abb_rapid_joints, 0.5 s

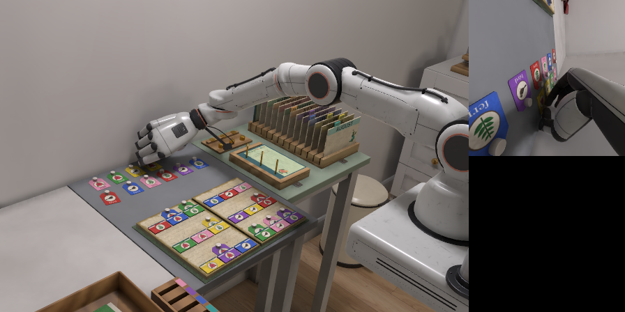R joints 2 83 41 -90 -63 29, 903 157 7, 67 22 -70, -26 96 6, 0, tips 24 52 154, 26 79 156, 9 62 104, -14 57 92, -30 56 83. Torso joints 583. Base. Camera -253 1001 825, 60 -64 -48, -69 -72 9
MoveAbsJ [2.1,83.1,40.8,-89.8,-63.2,29.5], vmax, fine, tool0;
g_MoveTo 0.0;
Set_thumb [23.8,52.4,154.3];
Set_index [25.9,79.5,156.4];
Set_middle [9.3,62.1,103.7];
Set_ring [-14.2,57.3,92.2];
Set_little [-30.0,55.7,82.9];
Set_torso [583.2];
Set_base [0.0,0.0,0.0];

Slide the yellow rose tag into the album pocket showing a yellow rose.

MoveAbsJ [2.0,79.8,45.3,-89.1,-62.6,27.6], vmax, fine, tool0;
Set_thumb [24.9,57.8,152.4];
Set_index [27.0,74.7,154.7];
Set_middle [9.4,62.2,94.9];
Set_ring [-14.0,58.2,84.2];
Set_little [-29.2,57.4,76.4];
Set_base [-0.1,0.0,0.0];
